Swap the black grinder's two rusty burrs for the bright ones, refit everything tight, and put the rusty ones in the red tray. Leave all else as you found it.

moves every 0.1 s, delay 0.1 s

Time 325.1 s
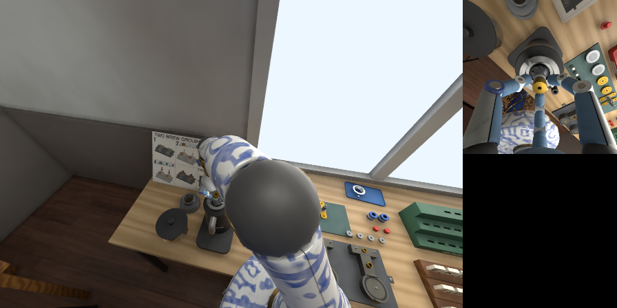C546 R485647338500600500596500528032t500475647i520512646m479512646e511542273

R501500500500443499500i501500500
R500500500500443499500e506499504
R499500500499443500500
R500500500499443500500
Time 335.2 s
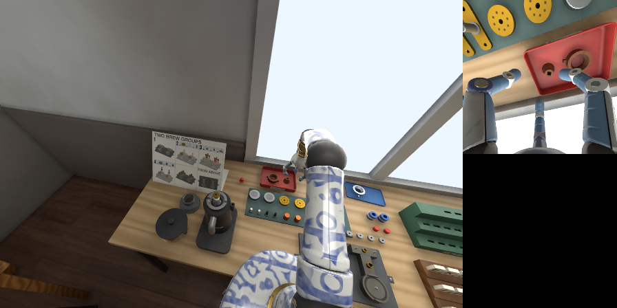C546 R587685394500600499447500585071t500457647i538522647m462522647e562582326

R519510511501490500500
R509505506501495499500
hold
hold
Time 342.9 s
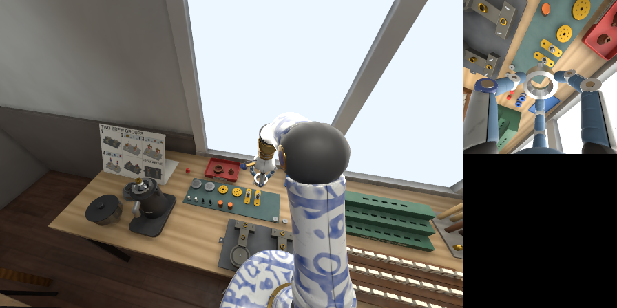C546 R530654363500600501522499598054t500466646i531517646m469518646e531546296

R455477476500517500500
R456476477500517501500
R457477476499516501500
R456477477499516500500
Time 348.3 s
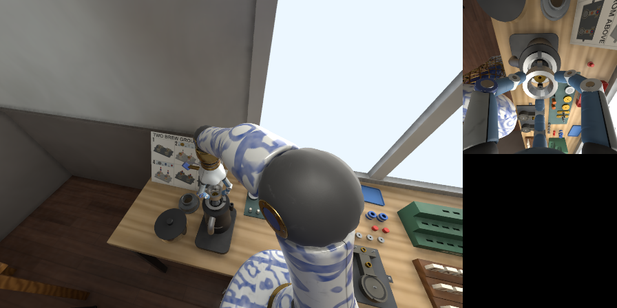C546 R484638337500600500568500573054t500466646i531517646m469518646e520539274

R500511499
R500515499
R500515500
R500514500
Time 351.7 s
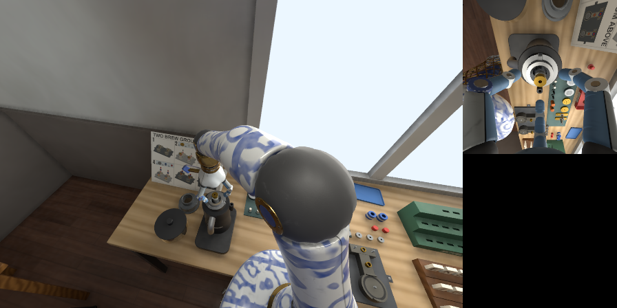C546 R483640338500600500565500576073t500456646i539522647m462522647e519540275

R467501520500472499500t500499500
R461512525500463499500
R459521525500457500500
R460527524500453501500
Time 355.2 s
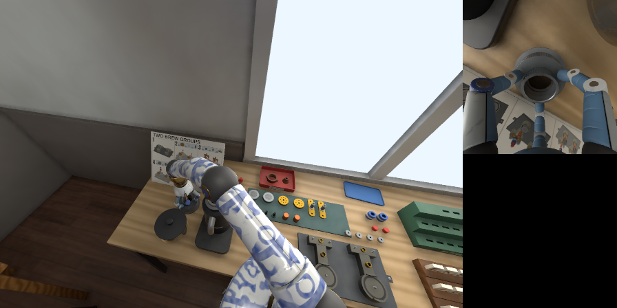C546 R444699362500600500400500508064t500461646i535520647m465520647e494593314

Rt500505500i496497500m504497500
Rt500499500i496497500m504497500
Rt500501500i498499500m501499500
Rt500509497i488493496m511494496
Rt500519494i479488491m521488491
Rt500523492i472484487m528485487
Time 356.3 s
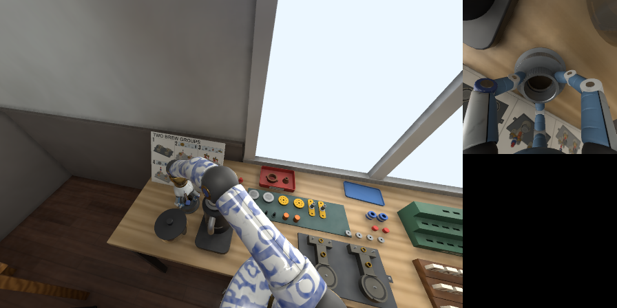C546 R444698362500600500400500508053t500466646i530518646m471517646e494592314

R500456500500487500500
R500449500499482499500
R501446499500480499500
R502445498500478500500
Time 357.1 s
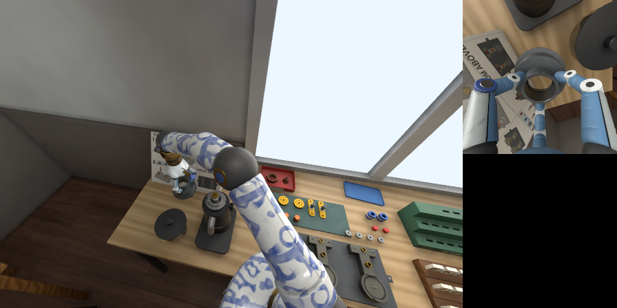C546 R446658361500600500410500457053t500466646i530518646m471517646e504570309

R525454485500472500500
R530459482499473499500
R533463480499474499500
R538469477499474499500
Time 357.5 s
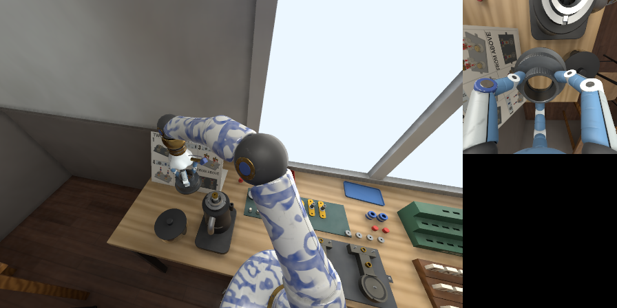C546 R456639354499600501434500424053t500466646i530517646m471517646e516556302

R541475475499475499500
R543483474499477499500
R543491474499480499500
R537502478499484500500
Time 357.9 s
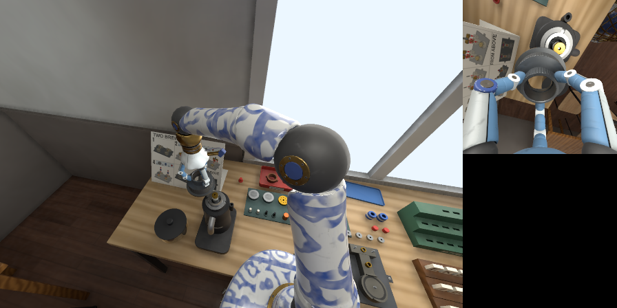C546 R472628344500600501466501406053t500466646i530517646m471517646e530543290

R527512484499489500500
R515521491499493499500
R505525497
R501520500
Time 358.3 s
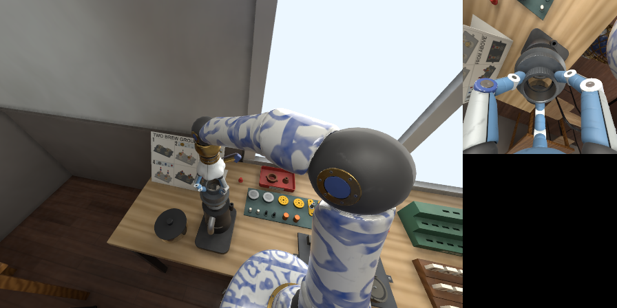C546 R484632337500600501484501401053t500466646i530517646m471517646e536539282

R500512500
R500505499
hold
hold
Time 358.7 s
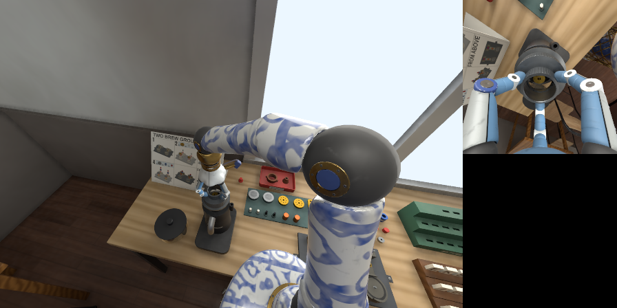C546 R484639337500600500485500401053t500466646i530517646m471517646e535540284

R500499500
hold
R499501500
R499503500m525484488
R499504500
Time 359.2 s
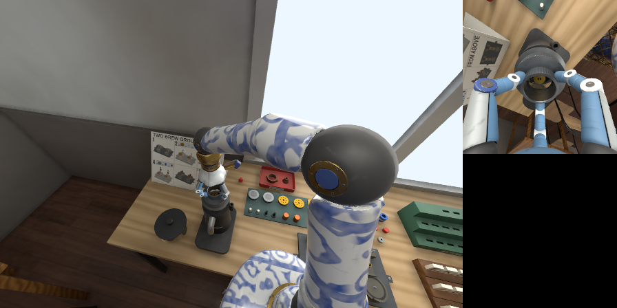C546 R484639337500600500484500401053t500466646i530517646m471517646e535540285

R500504500
R500504500
R500504500
R500504500
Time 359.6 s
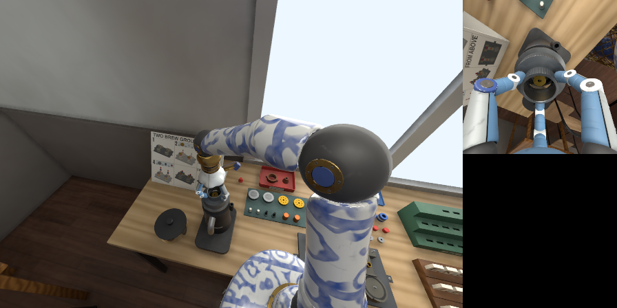C546 R484642337500600500484500401053t500465646i530517646m471517646e535540286

R501504500
R501504500
R500504500
R500504500
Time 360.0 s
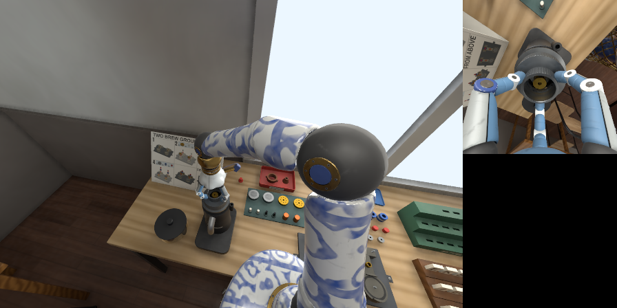C546 R484644337500600500484500401053t500465646i530517646m471517646e535541287

R500504500
R500504500
R500504500
R500504500
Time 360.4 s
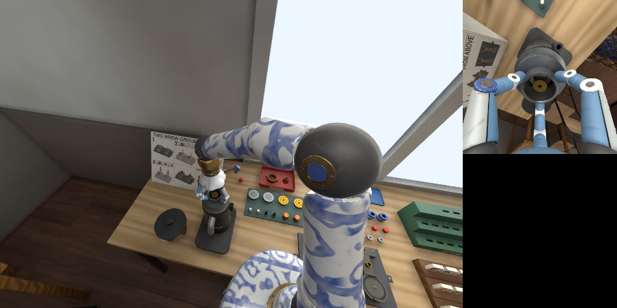C546 R484646337500600500484500401053t500465646i530517646m471517646e534542288

R501504500
hold
hold
R500501500500509500500
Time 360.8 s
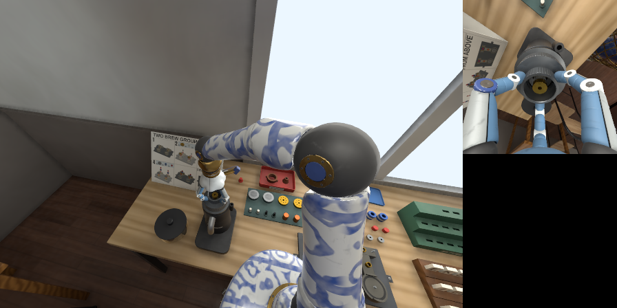C546 R484647338500600500484500401053t500465646i530517646m471517646e534542289

R500501500500519500500i474483488
R500501500500532500500
R500501500500543501500
R501501500500552501500e490499494
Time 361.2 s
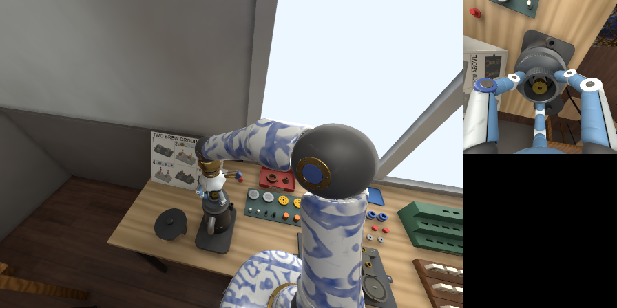C546 R484647337500600501452501412053t500465646i531517646m471517646e533542288

R501501500499557500500
R500501500499559500500
R500501499500560501500
R500501499501560501500
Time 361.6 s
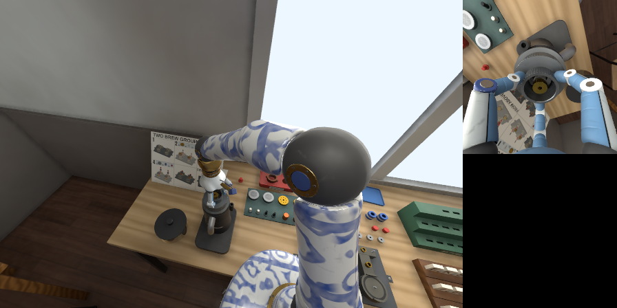C546 R484647338500600500403500476053t500465646i531517646m471517646e529541285

R500501499500560501500
R500501499500560501500
R500501499500560501500
R500501499500560501500m524483489
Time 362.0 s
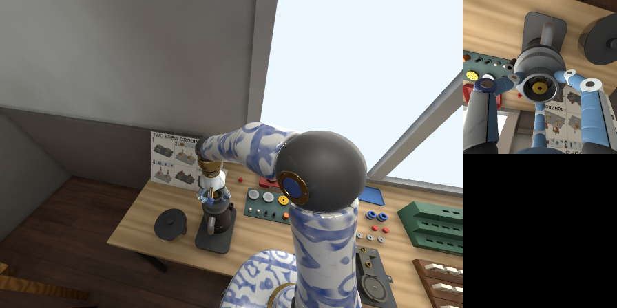C546 R484647337500600500419500559053t500465646i531517646m471517646e526541283

R500501499500560501500
R500501499500560500500
R500501499500560500500
R500501499501560500500
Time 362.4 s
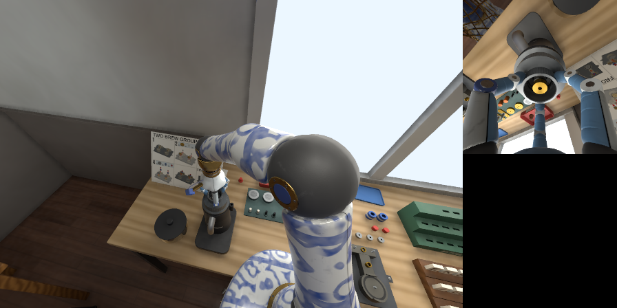C546 R484647337500600500493500600053t500466646i530517646m471517646e524541281

R499501499501560501500
R499501499501560501500e490501493
R500501500501560500500
R499501500500560500500
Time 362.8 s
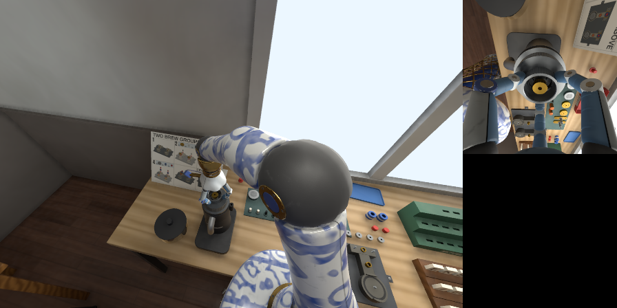C546 R484647337500600500572500569053t500466646i530517646m471517646e520541279

R500501500500559500500
R500501500501552500500
R500501500501544500500
R500501500500533500500
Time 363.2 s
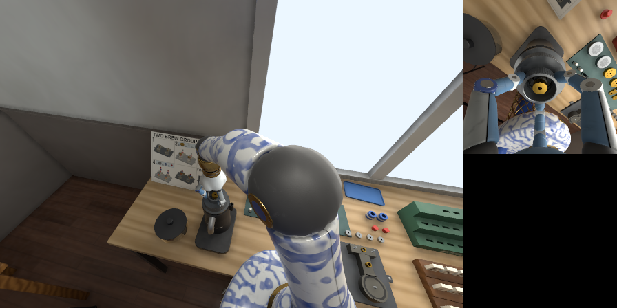C546 R484647338499600500600501497053t500466646i530517646m471517646e518541277

R500501500500523500500
R500501500500512499500
hold
hold
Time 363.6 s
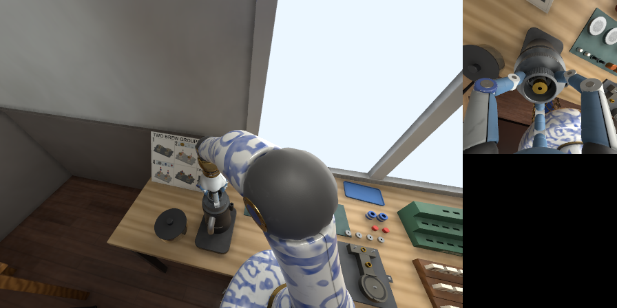C546 R484647338500600500595500469053t500466646i530517646m471517646e516541276

R500499500500500500500
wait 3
R500500500t500519494i477485490m521485491
R500502500500499500500t500508498i490494497m509494497
R500502500500497500500t500499500i500500501m500500501
R500501500500495499500t500499500i501500500m499501500
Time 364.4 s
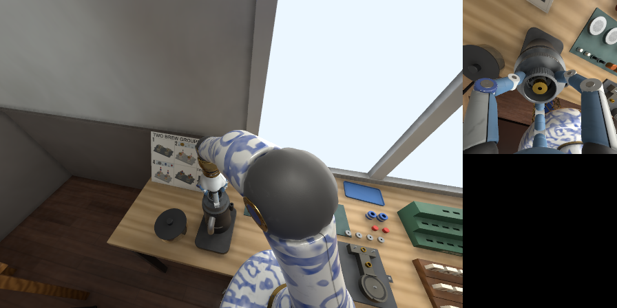C546 R484647337499600500595501470054t500465646i531517646m470517646e516541276

R500501500500489499500t500499500i502500500m499501500
R500501500500480500500t500498500i502500500m499501500
R500500500500468500500t500496500i503502500m497503500
R500500500500458500500t500494500i504503500m494504500
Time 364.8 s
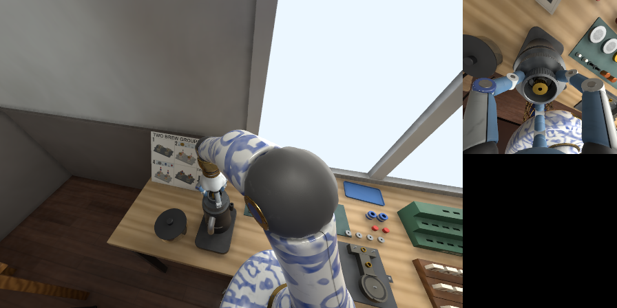C546 R484648337500600500599500487059t500463646i533519647m468518646e517541277

R500500500500450500500m495503500
R500500500500445500500
R500499500500442500500
R500499500500441500500
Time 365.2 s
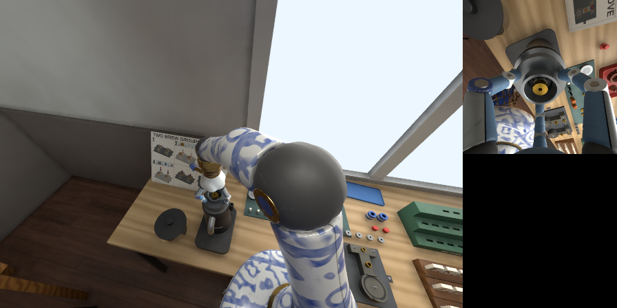C546 R484648337500600500584500554069t500457646i536521647m463521646e519541278

R501499500500442500500
R501499500500442499500
R500499500500442499500
R500500500500442500500
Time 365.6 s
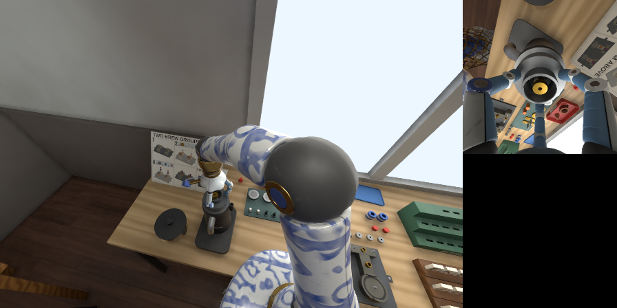C546 R484647337500600500513500599070t500457646i537521647m463521646e523541280

R500500500499442500500
R500500500499441499500
R500500500500441499500
R500499500500442500500
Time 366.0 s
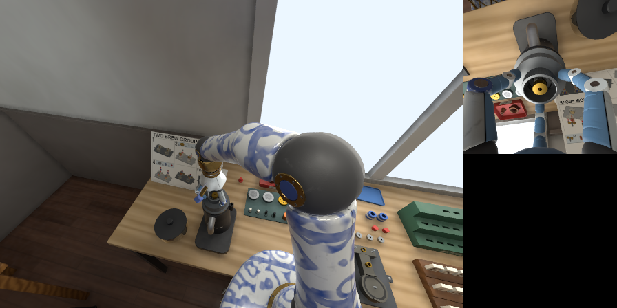C546 R484647337500600500433500574070t500457646i537521647m463521646e526541283

R501499500500442500500
R500499500500442500500
R500500500500442499500
R500500500500442499500e504501504
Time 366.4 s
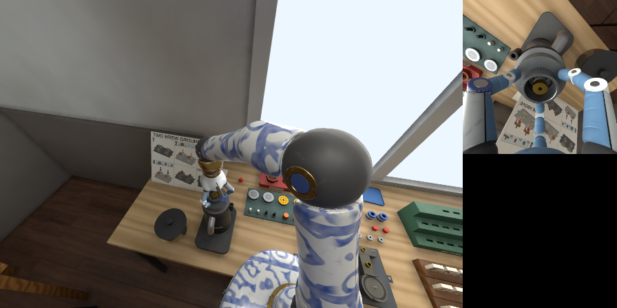C546 R484647337500600500400500498070t500457646i537521647m463521646e529541284

R500500500499442499500
R500499500499443500500
R500499500500449500500
R501500500500457500500
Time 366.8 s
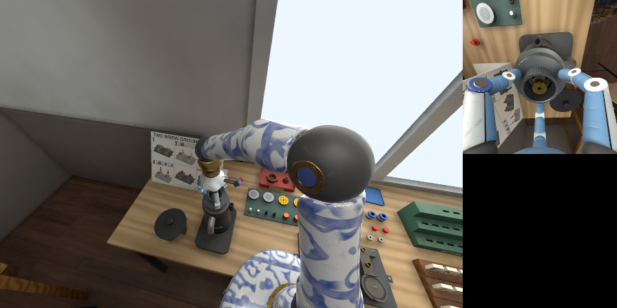C546 R484647337500600500436500423070t500457646i537521647m463521646e532541287

R500500499500468500500
R500500500500478500500
R500499500500489500500
hold
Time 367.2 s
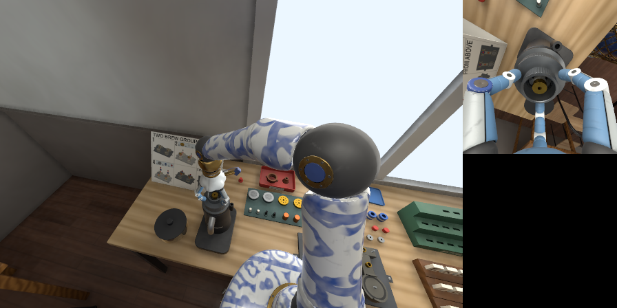C546 R484647337500600500481500402070t500457646i537521647m463521646e534542288

R500500500
R500500500500500500500
Rt500502500i498499500m502499500
Rt500504500i496497500m504498500
hold
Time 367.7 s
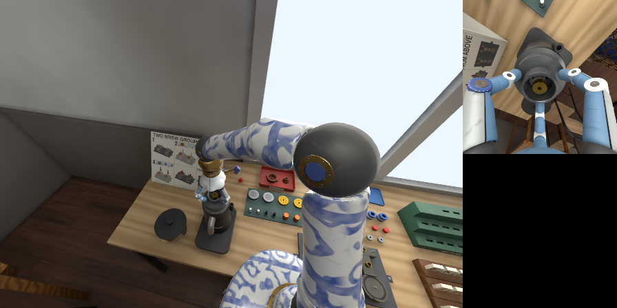C546 R484647337500600500484500401068t500458646i536521647m463521646e534542288

Rt500504500i496497500m504498500
Rt500504500i496498500m504498500
Rt500504500i495498500m504498500
Rt500504500i499500500m504497500
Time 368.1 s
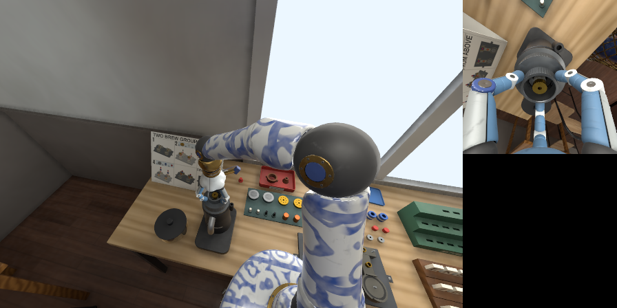C546 R484647337500600500484500401057t500463646i531518647m468519647e534542288

Ri495497499m505497499
Rt500511497i484491494m515491495
Rt500519493i474485488m525486489
R500500500500501500500t500521492i472484487m527484487
R500500500500509500500
R500499500500519500500
R500499500500531500500m526485488
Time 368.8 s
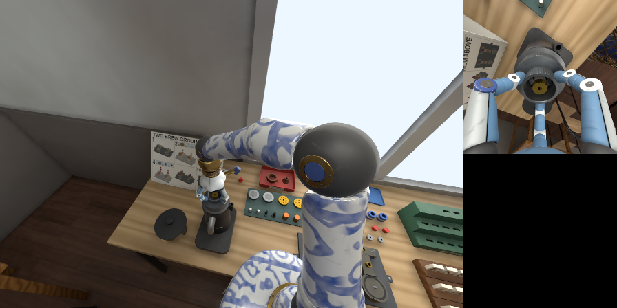C546 R484647337500600500479500402053t500466646i530516646m470517646e534542288

R500499499501542500500
R501499499501551500500
R501499500500557501500
R501499500500559501500
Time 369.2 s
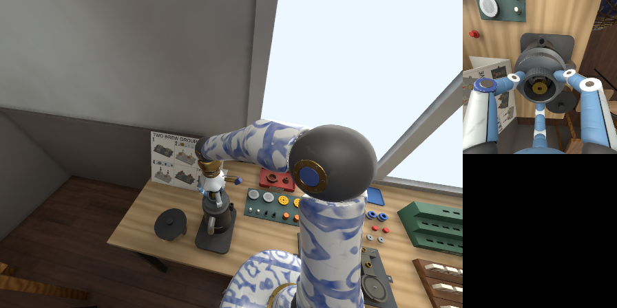C546 R484647337500600501429500430053t500466646i530516646m470518646e531541286

R500499499500559500500
R500499499500559500500
R500499500501559501500i472486488
R500499499501559501500
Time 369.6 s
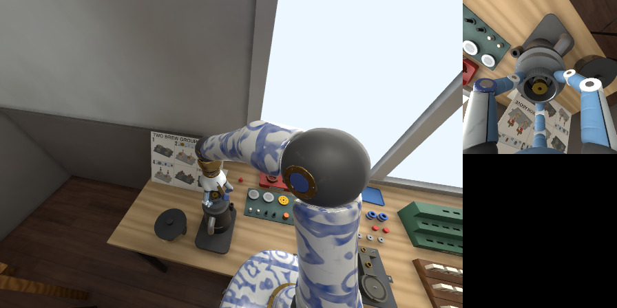C546 R484647337500600500400500509053t500466646i530516646m470518646e528541284

R500499499500559500500
R500499500500559500500
R500499500501560500500
R500499499501560501500
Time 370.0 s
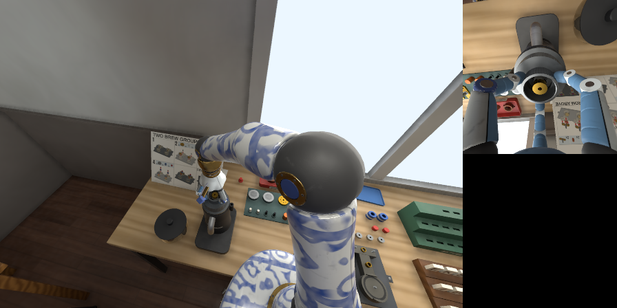C546 R484647337500600500442500582053t500466646i530517646m470518646e526541282

R500499499501559501500e491499492
R500499500500559500500
R500499500500559500500
R500499500501559500500
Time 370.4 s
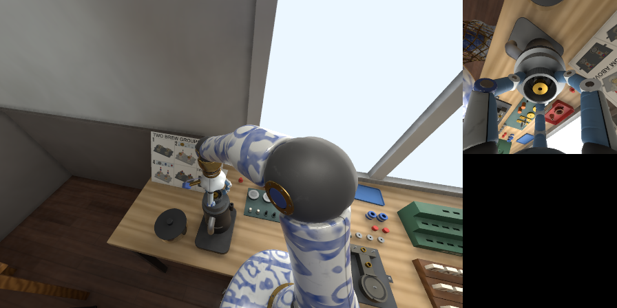C546 R484647337500600500526500596053t500466645i530517646m470518646e522541280

R500499499501559500500
R500499500500559500500
R501499500500558500500i471486487m526484488
R501499499500551500500
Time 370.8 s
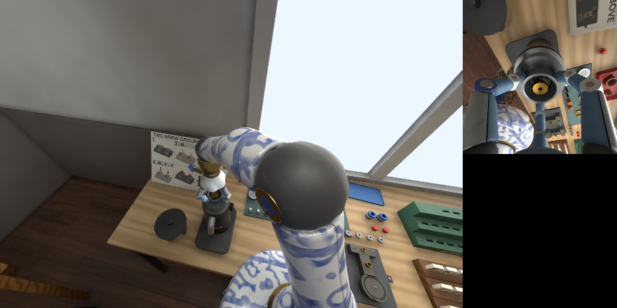C546 R484647337500600500591500542053t500466645i530517646m470518646e519541278

R500499499500543500500
R500499499500532500500
R501499499501522500500
R501499499500512500500
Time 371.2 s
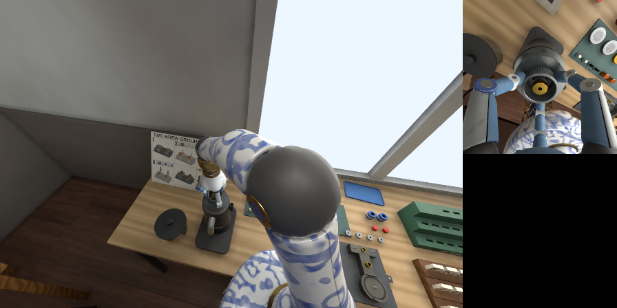C546 R484647337500600500598500479053t500466645i530517646m470518646e517541277

hold
hold
Rt500515495i477490491m520488492
R500499500500498500500t500505499i492497498m507496498
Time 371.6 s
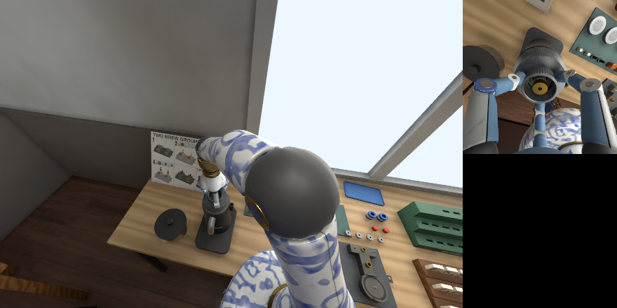C546 R484647337500600500595500469053t500466646i530517646m470518646e517541276

R500499500500497500500t500499500i501500500m499500500
R500499499500495500500t500499500i501500500m499501500
R501499499500488500500t500499500i502500500m499501500
R501499500500480500500t500498500i502500500m499501500
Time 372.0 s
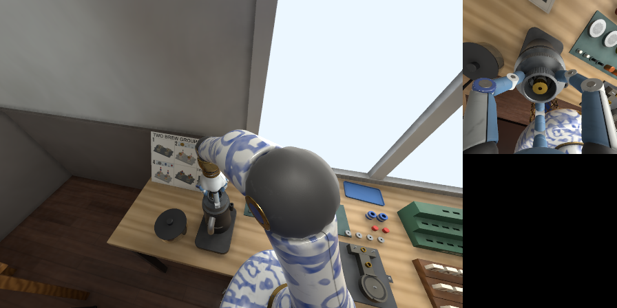C546 R484647337500600500597500475058t500463646i532518647m468518646e517541276

R500500500500469500500t500495500i505503500m496503500
R500500500500458499500t500494500m495503500
R500500500500449499500t500496500m496502500
R500500500500444500500
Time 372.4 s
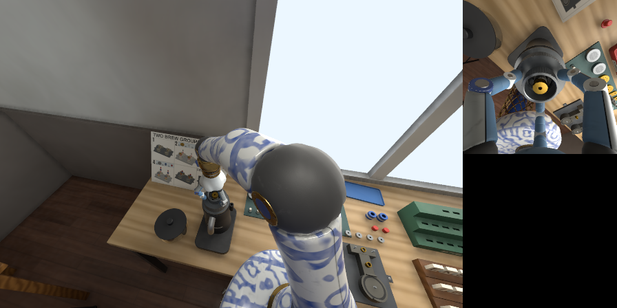C546 R484647337500600500597500526067t500458646i536520647m465521646e518541277

R500499500499442500500
R501499500500442500500
R500500500500442500500
R500500500500442500500
